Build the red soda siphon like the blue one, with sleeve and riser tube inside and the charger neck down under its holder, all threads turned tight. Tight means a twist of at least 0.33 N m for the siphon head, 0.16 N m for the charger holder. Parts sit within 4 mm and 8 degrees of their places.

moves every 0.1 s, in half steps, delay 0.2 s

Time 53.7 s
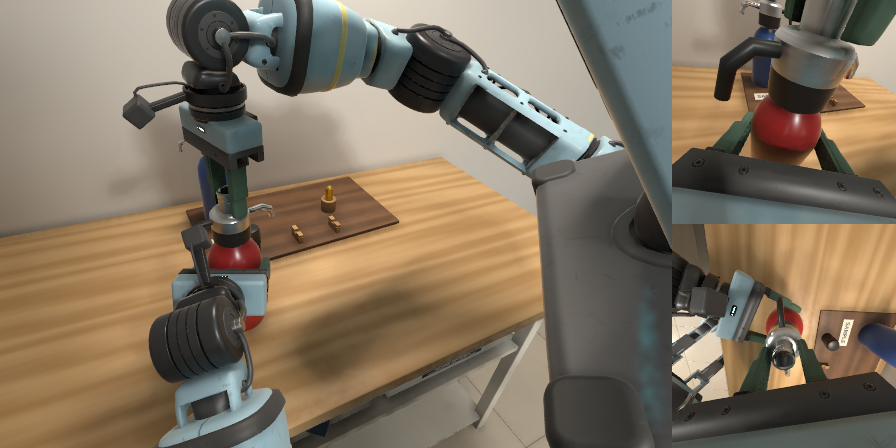C535 R468569356500600500415500553037e534530393 L467598358493536593600499508079e505623255

R500500500500382500500
R500500500500382500500
R500498500499380502500
R500500500499380502500
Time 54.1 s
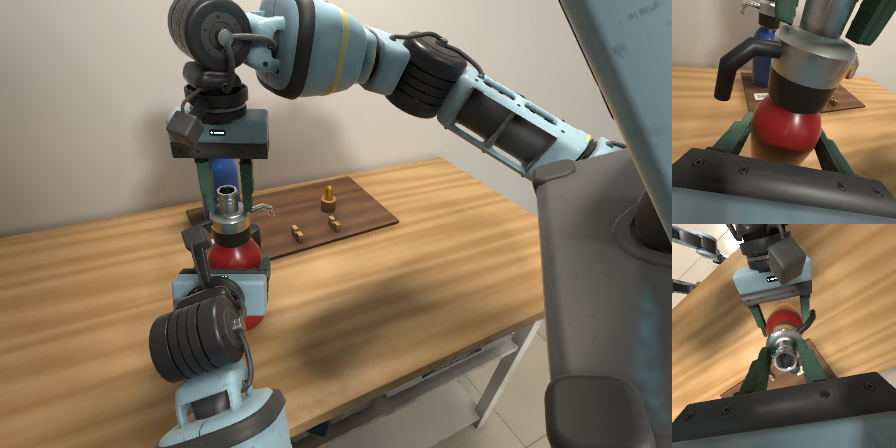C535 R468569357500600500405501468037e533533393 L467598358493536593600499508079e505623255

R500500500500382500500e500506500
R500500500500382500500
R500500500499380502500
R501500498499384502480
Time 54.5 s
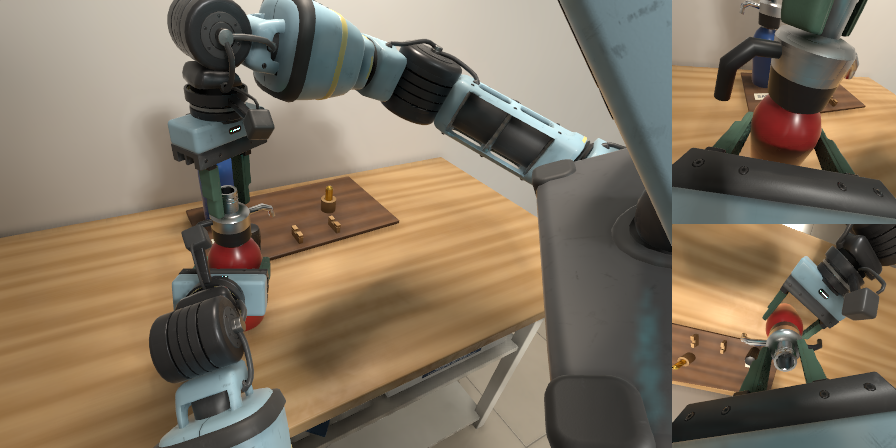C535 R468569357500600500464500407037e533535393 L467598358493536593600499508079e505623255

R501500498500422500500
R500500500502468501500
hold
hold
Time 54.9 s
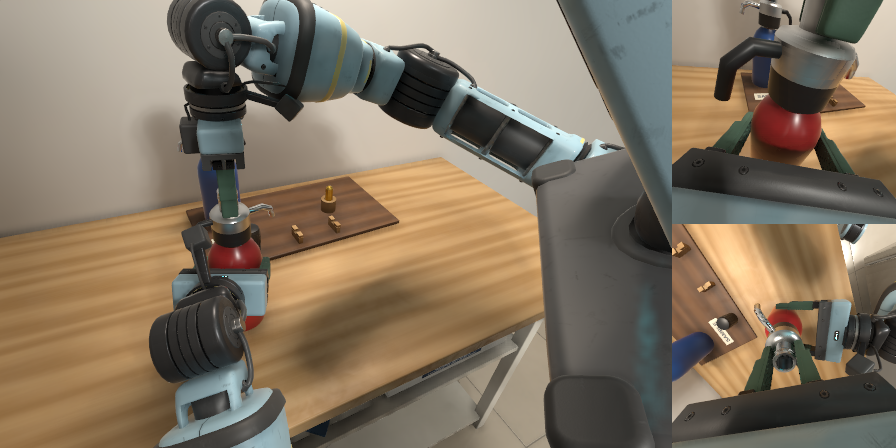C535 R468569357501600500531500405026e532536393 L467598358493536593600499508079e505623255

hold
R500500500500548500500
R500500500500598500500e503488499
R500500500501616498500
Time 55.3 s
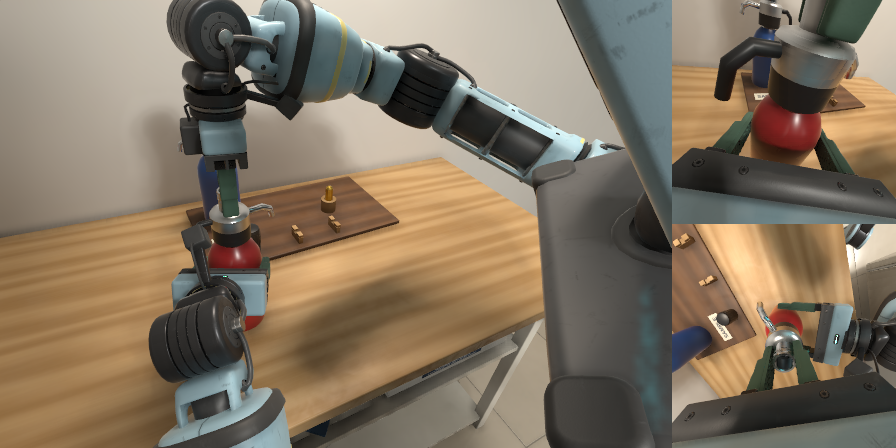C535 R468569357500600500519500402025e532536394 L467598358493536593600499508079e505623255

R502500501501616498500
R502500501500616500500
R502500501500618500500
R500500500501618498500e505486497
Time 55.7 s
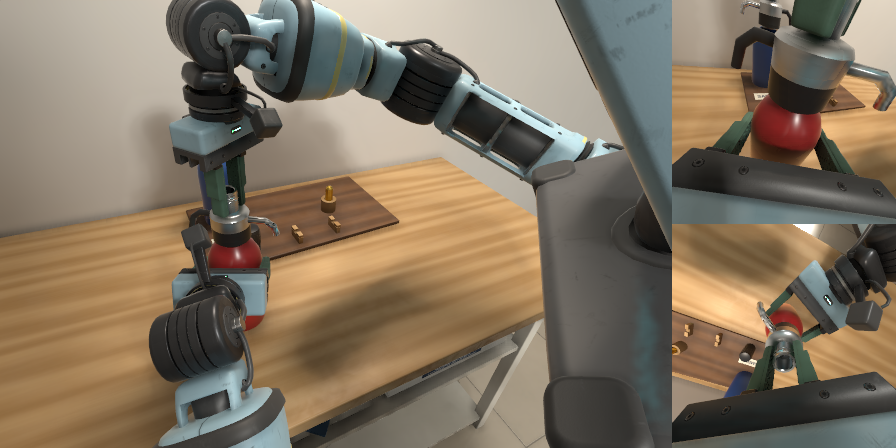C535 R468569356500600500438500422025e533534394 L467598358493536593600499508079e505623255

R500500500501618498500
R502500501501618498500
R502500501501616498500
R501500503501616498500
